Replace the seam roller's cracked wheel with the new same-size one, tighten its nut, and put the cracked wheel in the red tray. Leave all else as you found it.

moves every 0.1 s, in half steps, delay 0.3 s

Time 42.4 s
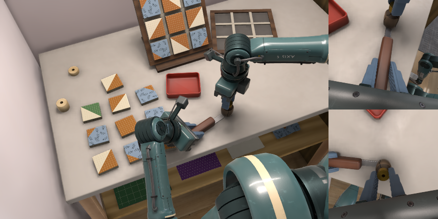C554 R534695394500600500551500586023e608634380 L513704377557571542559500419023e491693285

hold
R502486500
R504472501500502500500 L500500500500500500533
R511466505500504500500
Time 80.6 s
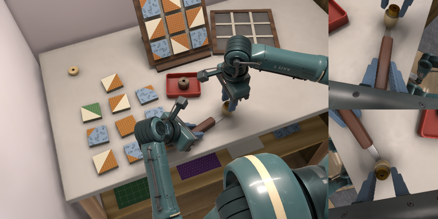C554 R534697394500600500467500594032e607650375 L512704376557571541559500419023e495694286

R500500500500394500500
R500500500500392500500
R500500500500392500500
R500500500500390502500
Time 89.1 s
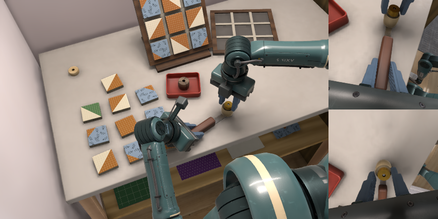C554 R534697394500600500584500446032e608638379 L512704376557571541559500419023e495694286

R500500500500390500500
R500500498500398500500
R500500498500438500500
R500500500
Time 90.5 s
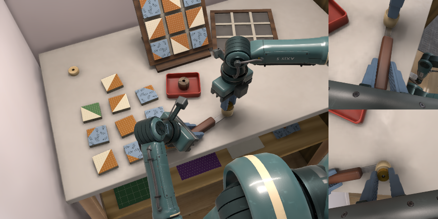C554 R534697394500600500579500561022e608635380 L512704376557571541559500419023e495694286

R500500500500606500500
R500500500498606500500
R500500500498608500500
R498498500500608500500
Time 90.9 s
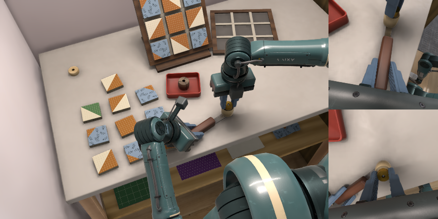C554 R534697394500600500599500510022e608637380 L512704376557571541559500419023e495694286

R498498500500608500500
R498500498498608500500
R498500498498608500500e497516495
R498500500500608500500
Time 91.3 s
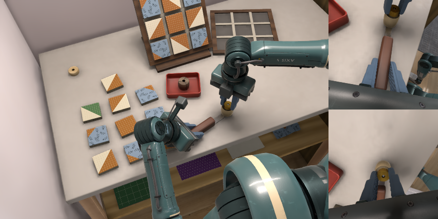C554 R534697394500600500575500434022e608638379 L512704376557571542559500419023e495694286

R498498500500608500500
R500498500498608502500
R500500500498608502500
R498498502500606502500
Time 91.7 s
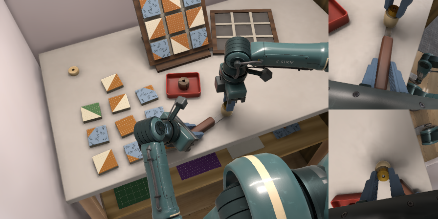C554 R534698394500600500503500400022e608640379 L512704376557571542559499420023e495694286

R498498502500608500500
R500500500498608502500
R500500502500608502500
R500498502500608502500e499518494
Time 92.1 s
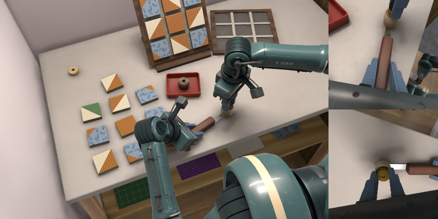C554 R534697394500600500422501438022e608643378 L512704377557571542560500420023e495694286

R500498502500608500500
R502500502500608500500
R499500504500602502500
R500498502500566502500
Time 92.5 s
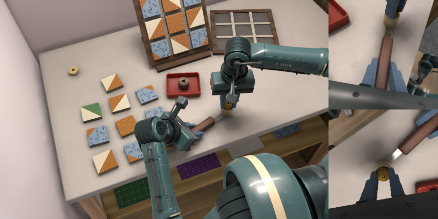C554 R534698394500600500400500505022e608645377 L512704377557571542559500420023e495694286

R498498500
R498500500500506500500
hold
R498500500500504500500
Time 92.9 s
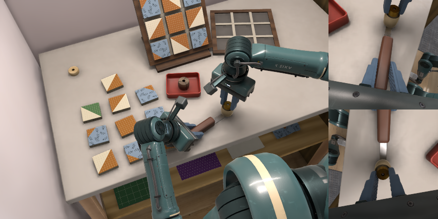C554 R535698394500600500425500566023e608648376 L512704376557571541559500419023e495694286

R498498500500528500500
R498498500500550500500
R498500500500540502500
hold
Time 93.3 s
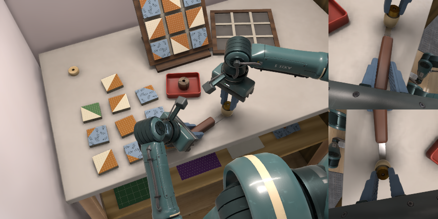C554 R534698394500600500427500569022e607648376 L512704376557571542559500419023e495694286

R498498502
hold
R498498502500504500522 L502500500500500500521
hold
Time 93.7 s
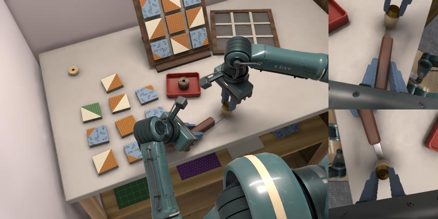C554 R535698394500600500445500583022e607649375 L512704376557571541558500419023e495694286

hold
hold
hold
hold
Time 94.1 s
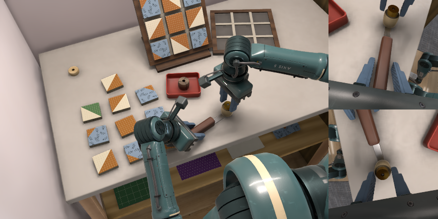C554 R534697394500600500446500584043e607649375 L512704376557571541558500419044e495694286

R500498500500500500526 L500498500
R502486500 L497486497
R504468499 L493470494500500500526
R515446495 L486450491
R531432491 L477434484e460484505
R549436484502500500500e550478526 L472430479e444474495
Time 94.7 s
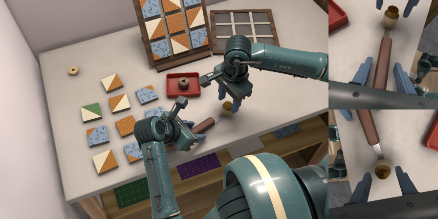C554 R534696394500600500446500584054e607648376 L512703376557571541558500419044e495694286

R558448480e563468529 L468438476e439468488
R549466484e552464524 L475454482500500500500e448468484
R533480491e535470516 L484472488e468478489
R515490495e517482508 L491486496
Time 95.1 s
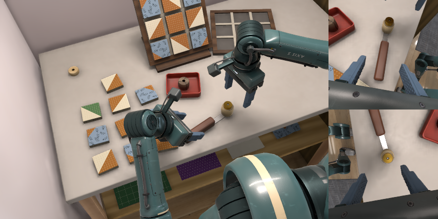C554 R542682391499600501446499584070e618642381 L506688372557571541559500419070e483688286

L496496499
hold
hold
hold
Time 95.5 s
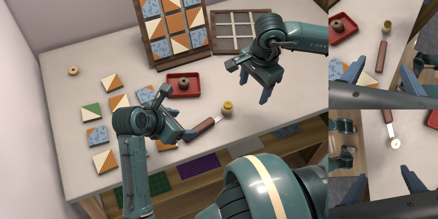C554 R549677389500600501446499584070e622638384 L503683370557571541559500419070e478685285

hold
hold
hold
hold
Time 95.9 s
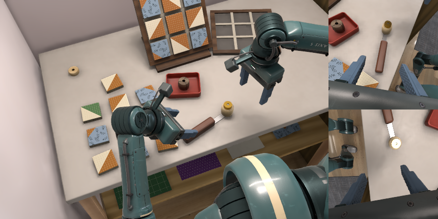C554 R549677389500600500446500584070e622638384 L503683370557571541559500419070e478685285

hold
hold
hold
hold
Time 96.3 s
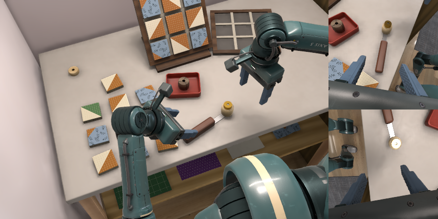C554 R549677389500600500446500584070e622638383 L503683370557571541559500419070e478685285

done
